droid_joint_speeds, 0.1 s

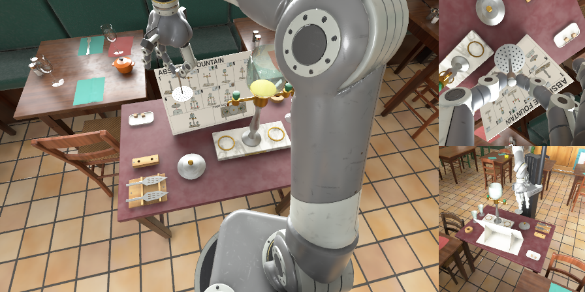R joints -20 26 31 76 -41 94 -48, 506 396 1151, 2 4 -100, 34 94 4, 10, tips 0 -19 176, 30 94 176, 0 15 178, -30 94 176. Torso joints 731. Base. Camera 7 169 1584, 50 10 -86, 19 -98 0

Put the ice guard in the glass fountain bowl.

[0.23, -0.25, -0.05, -0.13, -0.05, 0.46, -0.52, 1.00, 0.000, 0.000, 0.000, 0.000, 0.000, 0.000, 0.000, 0.000, 0.000, 0.000, 0.000, 0.000, 0.000, 0.000, 0.000, 0.00]
